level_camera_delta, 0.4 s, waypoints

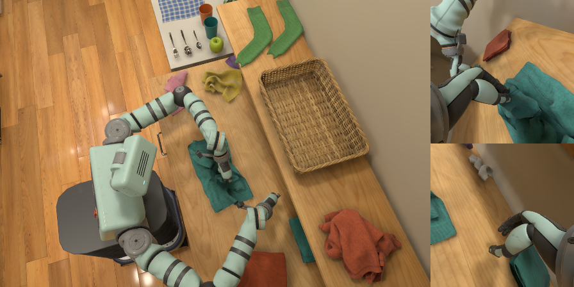R 172 1245 249, 6 100 7, 71 -9 70, 34, tips 13 16 105, 17 62 105, 4 62 105. L -3 1238 352, -1 100 -1, -45 1 89, 0, tips 12 -32 106, 17 -43 106, 4 -42 106. Base. Camera 2130, -3 93 38, 100 4 0

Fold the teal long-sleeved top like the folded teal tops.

R500500500t500499500i500500500m501500500 L517470525496482498500t503476490i499515493m499508496
